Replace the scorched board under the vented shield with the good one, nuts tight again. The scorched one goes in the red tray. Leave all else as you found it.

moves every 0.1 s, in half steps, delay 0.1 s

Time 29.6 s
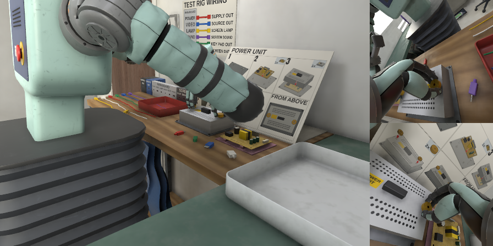C519 R530566470500600499590500544016t513525604i521554605m505553605e532534389 L508566500500600501531499595016t512476604i521448605m505447605e446519525

R497496497502384500500 L498498500500386498500
R497498497502384502500 L498498502498386498500e414528527
R497498497500386502500 L496498501498386498500
R498496498500386502500 L496498499500386498500
R498498500501386504500 L496498499500388498500e464518505
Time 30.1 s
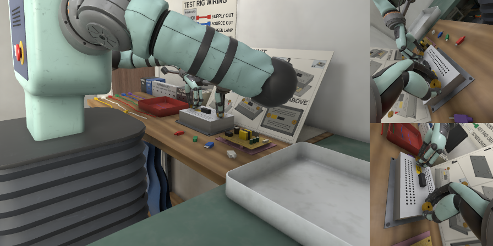C519 R530566470501600499502501600016t511525604i521554605m505554605e540521375 L508566500499600501430499572016t512476604i521447605m505447605e423525535

R498498500501386504500 L496498499500388498500
R496496499500386502500 L497498497500386498500
R496496499500386502500 L497498497500384498500
R496496499500386502500 L497498497500384500500
R497496497500386500500 L497498497502386500500e563554428
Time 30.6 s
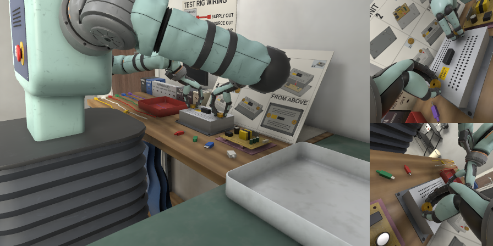C519 R531566470500600500413500549016t511525604i521553605m505554605e540518390 L508566500499600499404499472016t512476604i521447605m505447605e422532532

R497496497498388500500t504517494 L497498497504390501500
R497496497498408498500 L497496497504410501500
R497496497498434498500 L497496495504436501500
R497496497498466498500t503515496i498491498m500494498 L497498495504464501500
Rt502514496i498492498m500495498
